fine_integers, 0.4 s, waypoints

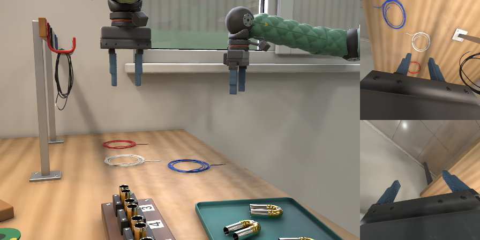R 697 -345 153, 0 0 -100, 0 100 0, 110. L 874 45 194, 1 0 -100, 78 62 1, 44. Camera 448 778 244, 36 -92 -17, -93 -37 1
69715,-34480,15279,14,-31395,-3,11000,87441,4471,19414,13613,28270,75,4414

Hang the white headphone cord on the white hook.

69667,-34521,15227,14,-31402,8,11000,89610,6029,7380,13618,28261,75,4414
